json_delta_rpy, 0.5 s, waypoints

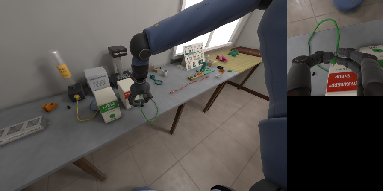R 584 -23 123, 11 2 -99, -22 98 -1, 7, tips 0 -16 158, 15 14 161, -15 14 161. Base. Head -5 40. Camera 140 -11 566, 76 -6 -65, -8 -100 0

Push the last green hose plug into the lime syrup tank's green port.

{"arm": {"position": {"x": -70.3, "y": 120.7, "z": -59.4}, "rotation": {"roll": 0.4, "pitch": 0.3, "yaw": 17.6}, "grip": 0.00, "thumb": {"thumb_x": 0.0, "thumb_y": 4.8, "thumb_z": -2.2}, "index": {"index_x": 0.0, "index_y": -3.4, "index_z": -1.7}, "middle": {"middle_x": 0.0, "middle_y": -6.0, "middle_z": -3.0}}}
